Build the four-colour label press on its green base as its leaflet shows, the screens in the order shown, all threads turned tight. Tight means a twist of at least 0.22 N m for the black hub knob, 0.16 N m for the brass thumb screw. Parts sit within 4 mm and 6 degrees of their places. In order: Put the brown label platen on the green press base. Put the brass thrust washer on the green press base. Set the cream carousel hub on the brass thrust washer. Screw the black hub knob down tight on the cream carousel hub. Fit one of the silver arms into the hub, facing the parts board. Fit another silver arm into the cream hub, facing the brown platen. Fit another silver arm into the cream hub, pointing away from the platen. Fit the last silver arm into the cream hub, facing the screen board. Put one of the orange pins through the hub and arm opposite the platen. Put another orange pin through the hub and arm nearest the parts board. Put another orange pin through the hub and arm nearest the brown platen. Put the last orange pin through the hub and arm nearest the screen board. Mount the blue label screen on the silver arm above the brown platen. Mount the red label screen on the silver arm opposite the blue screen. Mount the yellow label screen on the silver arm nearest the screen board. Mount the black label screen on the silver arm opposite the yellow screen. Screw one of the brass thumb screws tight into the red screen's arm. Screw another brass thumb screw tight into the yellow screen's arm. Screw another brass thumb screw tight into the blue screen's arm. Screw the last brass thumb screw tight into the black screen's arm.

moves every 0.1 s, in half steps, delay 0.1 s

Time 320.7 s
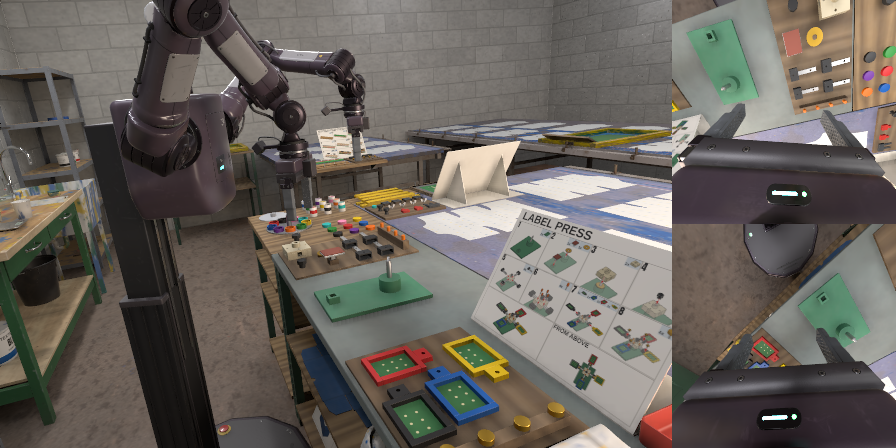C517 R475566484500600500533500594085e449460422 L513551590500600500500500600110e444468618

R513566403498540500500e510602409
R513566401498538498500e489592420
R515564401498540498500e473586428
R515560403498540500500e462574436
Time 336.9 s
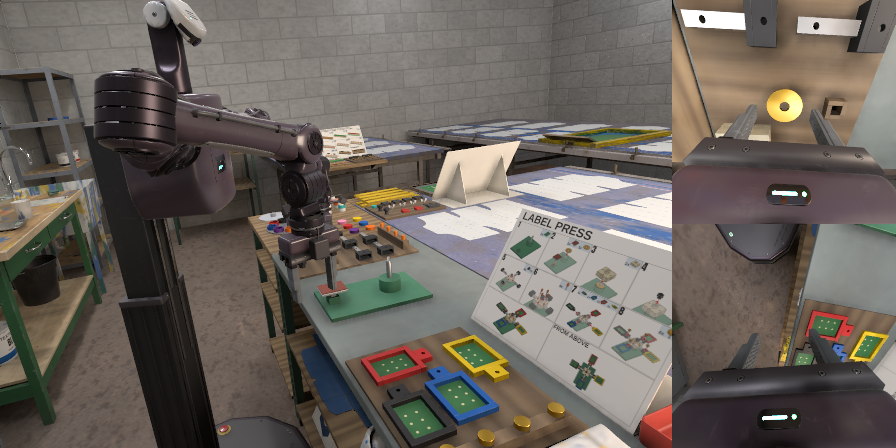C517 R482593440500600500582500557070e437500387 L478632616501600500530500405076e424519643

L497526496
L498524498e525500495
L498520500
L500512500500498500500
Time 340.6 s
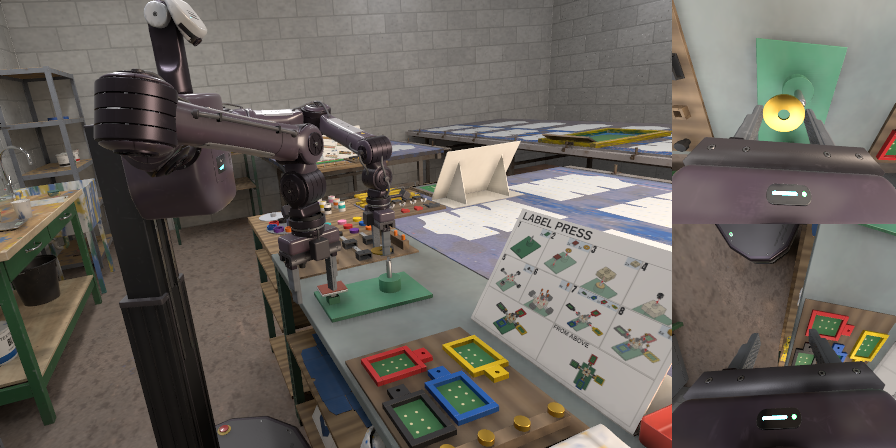C517 R482594440500600500582500557070e436500387 L525613538500600500531500405059e483517593

L508502489
L500500500
hold
hold
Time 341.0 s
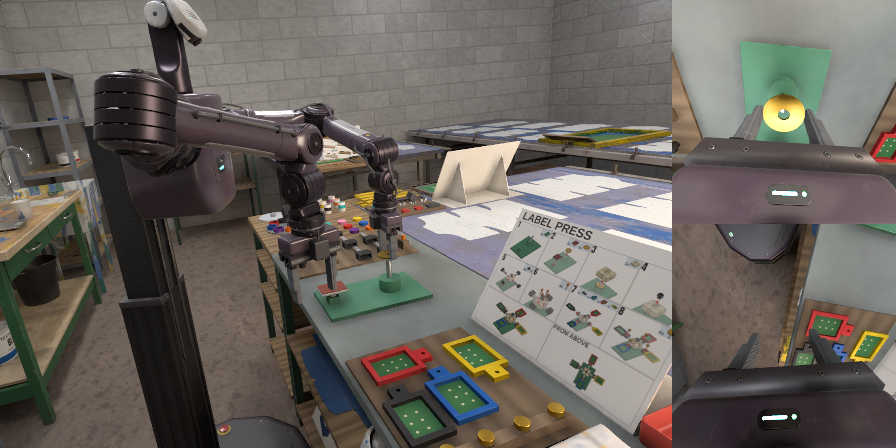C517 R482594440500600500582500557070e436500387 L528614534500600500531500405059e484518588

hold
hold
hold
L497498504
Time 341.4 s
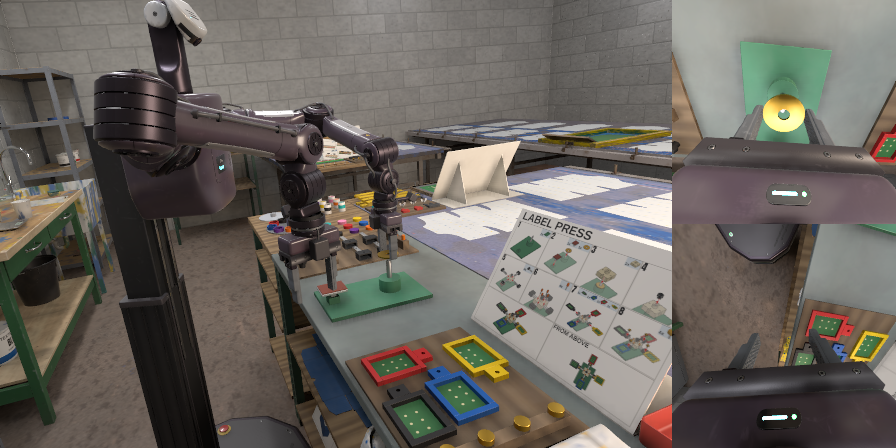C517 R482594440500600500582500557070e436500387 L528614534500600500531500405059e484518588

hold
hold
hold
L497500504
L499504504
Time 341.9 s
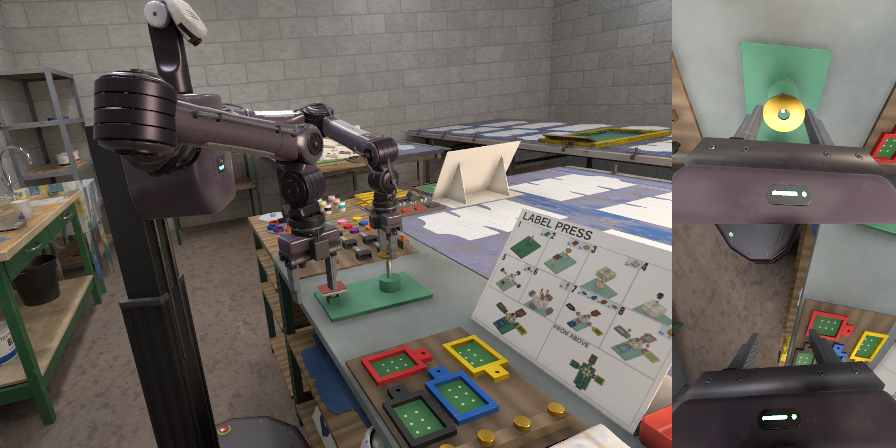C517 R482594440500600500582500557070e436500387 L528614534500600500531500405059e484518588

L499510504
L497514504
L496522501500500500500
L498532502
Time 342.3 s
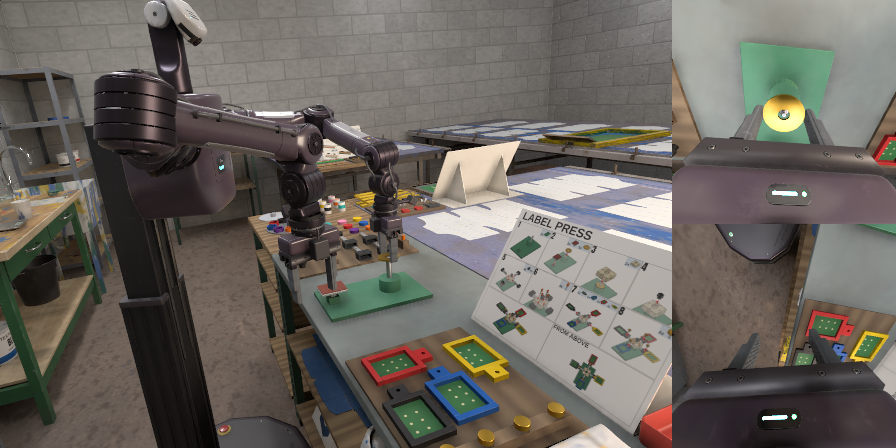C517 R482594440500600500582500557070e436500387 L528617535500600500531500405059e484520588

L498540502
L498542502e502518482
L498538502
L498534502
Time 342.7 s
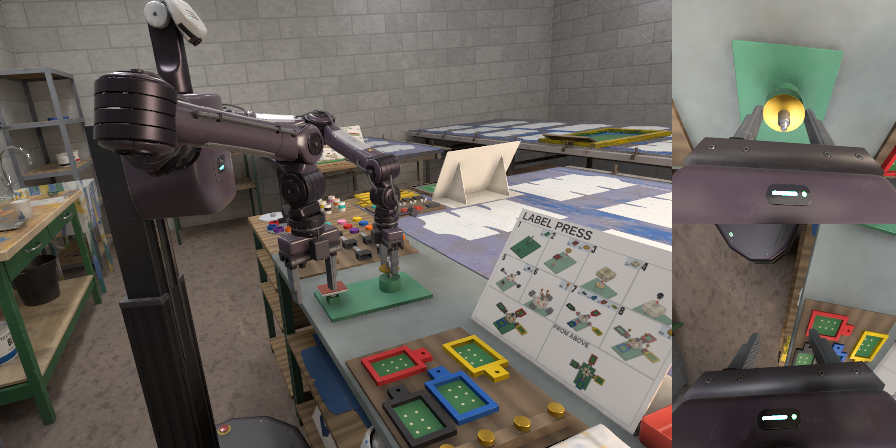C517 R482594440500600500582500557070e436500387 L528627534500600500531500405059e484524584

L497526504
L496518501
hold
hold
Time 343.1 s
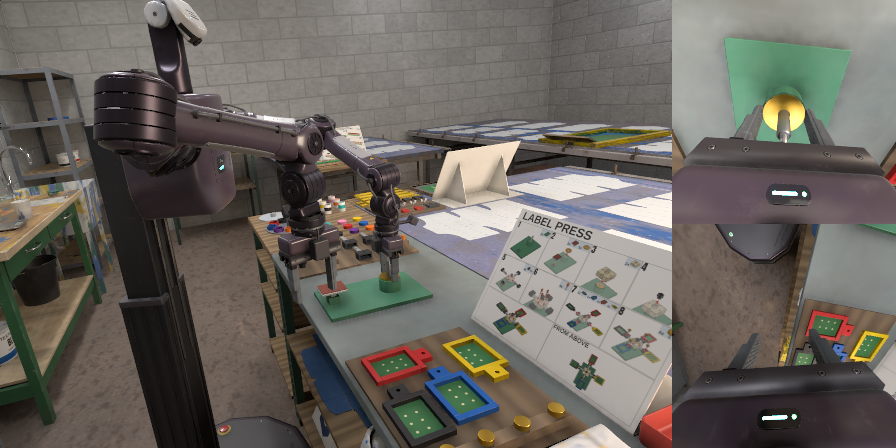C517 R482594440500600500582500557070e436500387 L528631534500600500531500405059e484527584

hold
L498502502500500500513
hold
hold
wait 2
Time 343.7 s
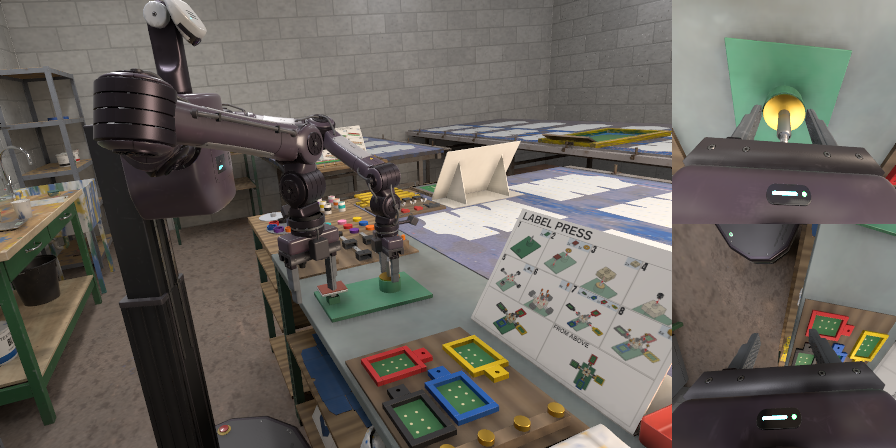C517 R482594440500600500582500557070e437500387 L528631535500600500531500405071e484527583

hold
L496490501
L497474504
L497450506
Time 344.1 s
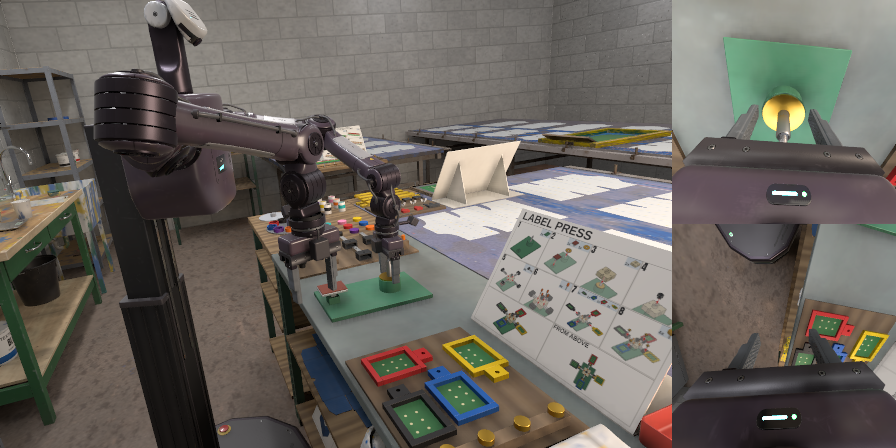C517 R482594440500600500582500557070e436500387 L528631534500600500531500405072e484527584

L493422507
L479408523500502500500
Re506498503 L457412549500506500500e483434564
L438432572500508502500e469436581
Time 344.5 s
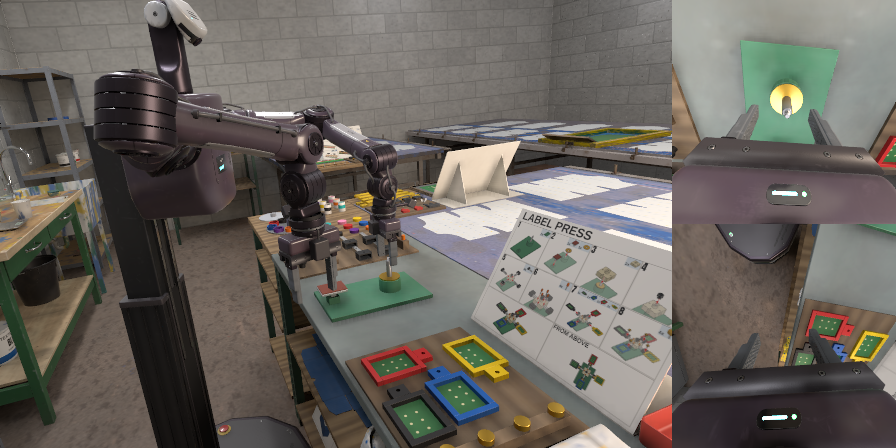C517 R482594440500600500582500557070e436500387 L526615536501600500530500405072e483519591

L426456587500510502500
L421476594500510502478
L421488594500510500500
L419498594500512500500
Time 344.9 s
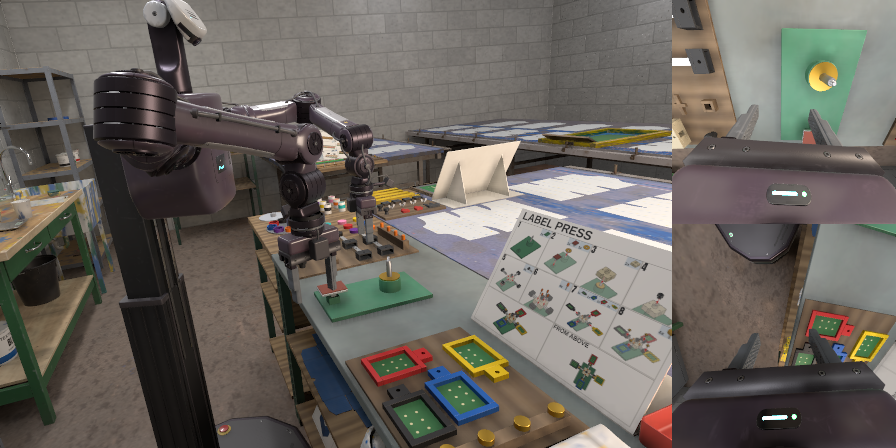C517 R482594440500600500582500557070e436500387 L511605554500600500523500403072e473509612

L419504594502512502500
L421508592502510502500
L419514592500510500500
L419518592500512500500
